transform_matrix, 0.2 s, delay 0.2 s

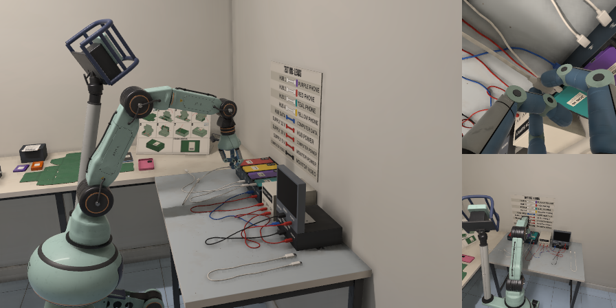R 511 92 137, 9 2 -100, 99 11 9, 20, tips 0 28 101, 13 4 133, -12 1 132. Base. Camera 133 -1500 710, 22 93 -30, 97 -24 -2
matrix: -0.112 0.990 0.090 0.511 0.994 0.111 0.018 0.092 0.008 0.092 -0.996 0.137; gripper: 0.020; thumb: 0.000 0.028 0.101; index: 0.013 0.004 0.133; middle: -0.012 0.001 0.132
base: 0.000 0.000 0.000

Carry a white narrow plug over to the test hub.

matrix: -0.016 1.000 0.000 0.542 1.000 0.016 0.006 0.082 0.006 0.001 -1.000 0.102; gripper: 0.005; index: 0.001 0.001 0.125; middle: 0.000 0.002 0.125
